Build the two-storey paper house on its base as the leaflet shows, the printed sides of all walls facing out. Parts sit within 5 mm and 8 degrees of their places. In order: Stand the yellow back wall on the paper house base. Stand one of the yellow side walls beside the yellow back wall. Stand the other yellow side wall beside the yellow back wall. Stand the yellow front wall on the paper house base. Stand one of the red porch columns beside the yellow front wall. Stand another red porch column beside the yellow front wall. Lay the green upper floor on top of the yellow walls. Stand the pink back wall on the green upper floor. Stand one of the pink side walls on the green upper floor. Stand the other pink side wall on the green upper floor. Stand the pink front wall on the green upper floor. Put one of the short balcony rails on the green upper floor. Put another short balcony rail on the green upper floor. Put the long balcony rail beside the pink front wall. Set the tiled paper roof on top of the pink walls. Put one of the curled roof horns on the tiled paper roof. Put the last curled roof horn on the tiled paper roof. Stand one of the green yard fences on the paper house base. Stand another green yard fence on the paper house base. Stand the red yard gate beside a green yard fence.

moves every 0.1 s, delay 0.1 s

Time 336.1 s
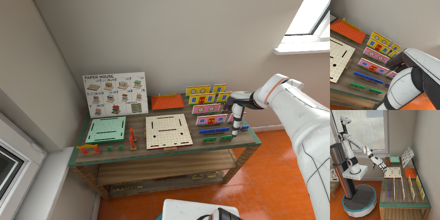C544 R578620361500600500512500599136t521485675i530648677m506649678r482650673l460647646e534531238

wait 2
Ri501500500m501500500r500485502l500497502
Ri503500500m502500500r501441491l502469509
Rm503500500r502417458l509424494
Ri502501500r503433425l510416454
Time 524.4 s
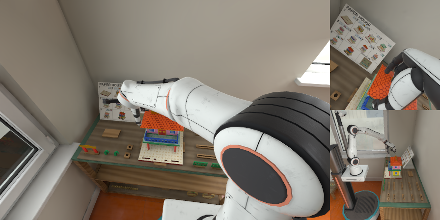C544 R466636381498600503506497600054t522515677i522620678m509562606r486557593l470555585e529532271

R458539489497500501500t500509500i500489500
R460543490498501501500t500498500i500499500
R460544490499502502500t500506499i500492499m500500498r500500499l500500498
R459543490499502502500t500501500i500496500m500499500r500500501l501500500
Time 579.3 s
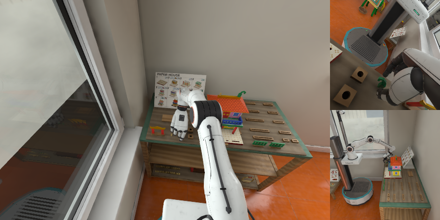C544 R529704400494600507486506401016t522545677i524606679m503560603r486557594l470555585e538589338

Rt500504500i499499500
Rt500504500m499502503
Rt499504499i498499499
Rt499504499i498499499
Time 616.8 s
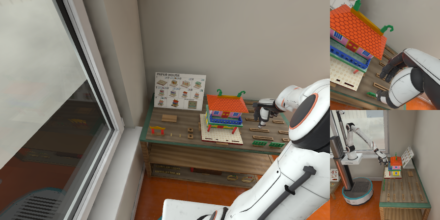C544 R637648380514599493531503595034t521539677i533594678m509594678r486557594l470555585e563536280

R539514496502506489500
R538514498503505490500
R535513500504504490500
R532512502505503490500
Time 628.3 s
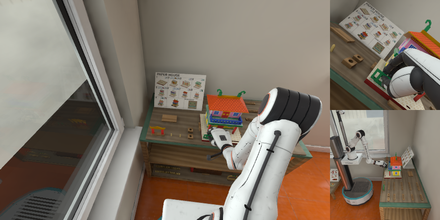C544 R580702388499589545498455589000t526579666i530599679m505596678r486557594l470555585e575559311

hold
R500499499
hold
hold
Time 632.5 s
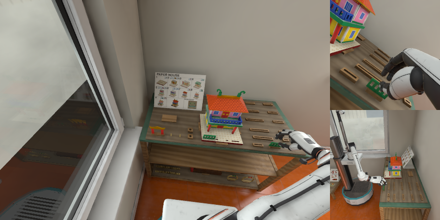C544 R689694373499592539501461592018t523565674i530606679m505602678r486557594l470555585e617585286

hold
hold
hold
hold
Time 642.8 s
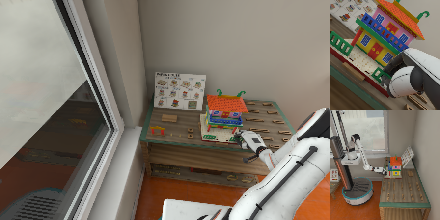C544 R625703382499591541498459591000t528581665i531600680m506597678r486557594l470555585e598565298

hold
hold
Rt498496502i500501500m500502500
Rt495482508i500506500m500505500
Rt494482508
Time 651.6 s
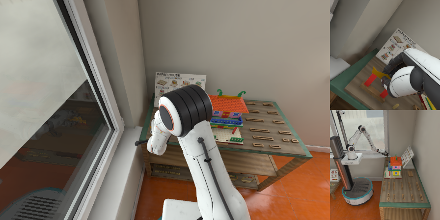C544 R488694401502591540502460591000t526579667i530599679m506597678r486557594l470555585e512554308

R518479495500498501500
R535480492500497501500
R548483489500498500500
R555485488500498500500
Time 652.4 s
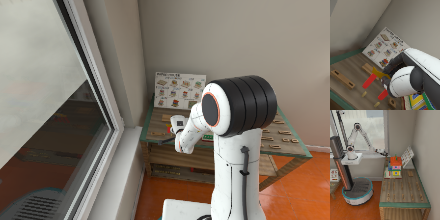C544 R520680394499591540497460591000t526580666i530599679m507597678r486557594l470555585e534540296

R557487492495503499500
R559489491495504499500
R559493490496503498500
R557497489496503498500
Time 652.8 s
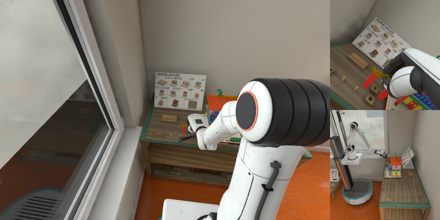C544 R545675390501594534499466594000t526580666i530599679m507597678r486557594l470555585e545535287

R558503487497503499500
R556508486
R557514485501501500500
R557517488503501500500
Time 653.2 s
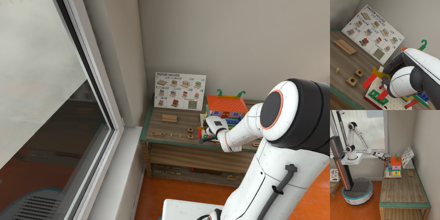C544 R570676384503595531502469595000t526580666i530599679m507597678r486557594l470555585e554536285

R555518493504500501500
R552518497505500501500
R540513501504500500500
R526508503503500500500
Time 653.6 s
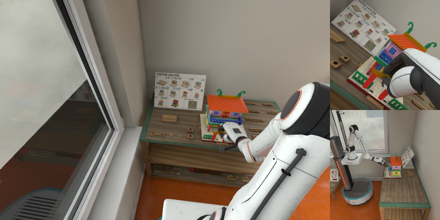C544 R594684381501593536502464593000t526580666i530599679m507597678r486557594l470555585e571543291

R513503502
hold
hold
R499499500
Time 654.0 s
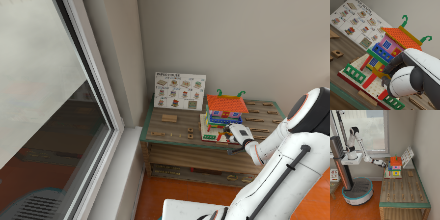C544 R602686382500592539502461592000t526580666i530599679m507597678r486557594l470555585e577547293

hold
hold
hold
R499500500
hold
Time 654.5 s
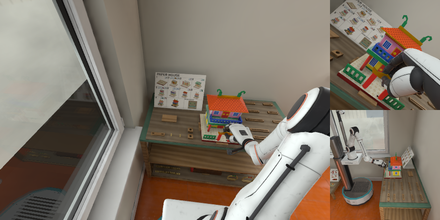C544 R602686382501592539502461592000t526580666i530599679m507597678r486557594l470555585e577546294

R499499500
hold
hold
R500502502503500499500
R500504505505500498500
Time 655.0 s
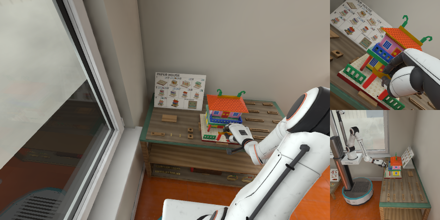C544 R601686382501592539502461592000t526580666i530599679m507597678r486557594l470555585e577546294

R500504506505501498500
R500503504505501498500
R500502502
hold
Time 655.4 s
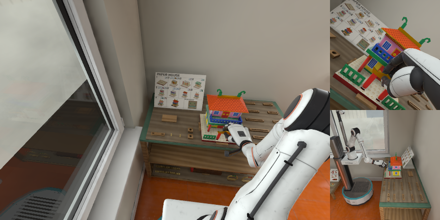C544 R602688385504589546501454589000t526580666i530599679m507597678r486557594l470555585e579550297

hold
R499499499
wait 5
R500500498
R500502498
R500503499499500501500
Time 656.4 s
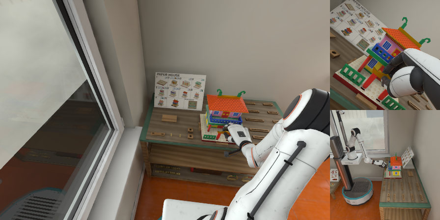C544 R602688385504589546501454589000t526580666i530599679m507597678r486557594l470555585e579550298

R500503500
R500502499
R499503499
R499503499
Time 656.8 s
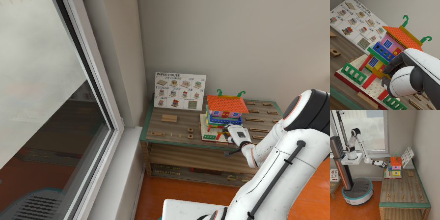C544 R602690385503589545502455589000t526580666i530599679m507597678r486557594l470555585e580551298

R500504499
R500504499
R500504499
R499503500
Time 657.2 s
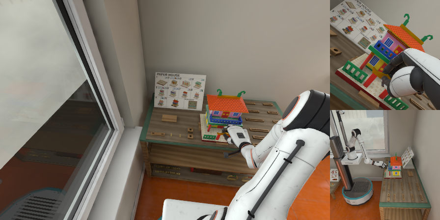C544 R602692385503589545502455589000t526580666i530599679m507597678r486557594l470555585e581553299

hold
hold
Rt498486507i500505500m500505500
Rt497481508
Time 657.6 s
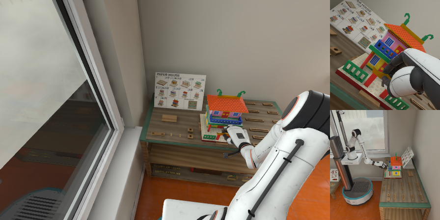C544 R602693385503589545502455589000t526580666i530599679m507598678r486557594l470555585e582553300

Rt497481508i500505500m500505500
Rt498489504i500504500m500502500
R500499499t500500501
Rt500504499i500501499m499499500
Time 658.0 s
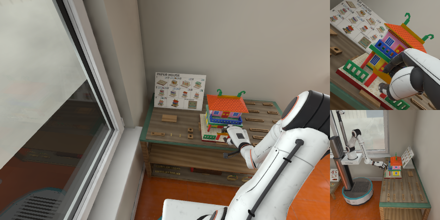C544 R602693385503589545502455589024t523559675i530606679m506603678r486557594l470555585e582553300

hold
hold
hold
hold
R500495499
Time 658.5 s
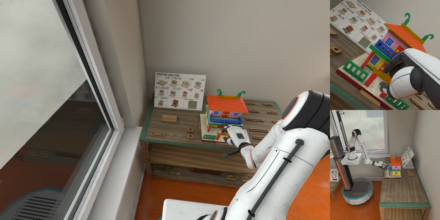C544 R602693385503589545502455589019t523564674i530606678m506602678r486557594l470555585e582553300

R500490499
R499482499
R500476498
R503472491497499500500
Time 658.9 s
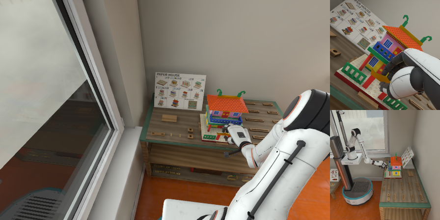C544 R602689385503589545502455589019t523564674i530606678m506602678r486557594l470555585e580550298

R506472482495499502500
R509471473496499502500
R510472468497499501500
R509476470498500501500
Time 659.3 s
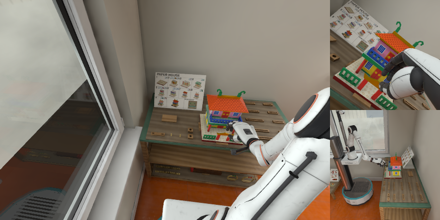C544 R604677377501591541501459591019t523564674i530606678m506602678r486557594l470555585e573541286

R506484478
R503492488
hold
hold
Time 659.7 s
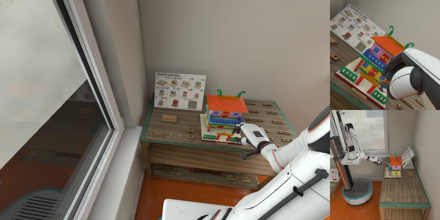C544 R607669368501592540502460592019t523564674i530606678m506602678r486557594l470555585e569536277

hold
hold
hold
hold
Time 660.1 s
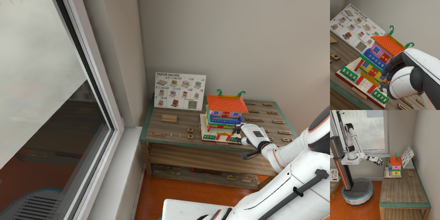C544 R607669368501592539502461592019t523564674i530606678m506602678r486557594l470555585e569536277

hold
hold
hold
hold
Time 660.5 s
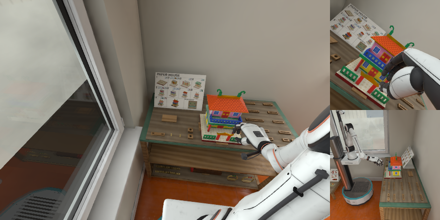C544 R607669368501592539502461592019t523564674i530606678m506602678r486557594l470555585e569536277

hold
hold
hold
hold
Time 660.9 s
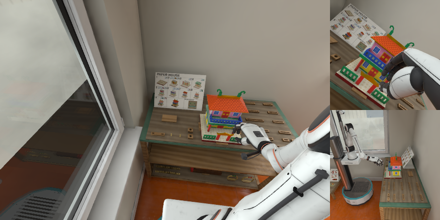C544 R607669368501592539502461592019t523564674i530606678m506602678r486557594l470555585e569536277

done
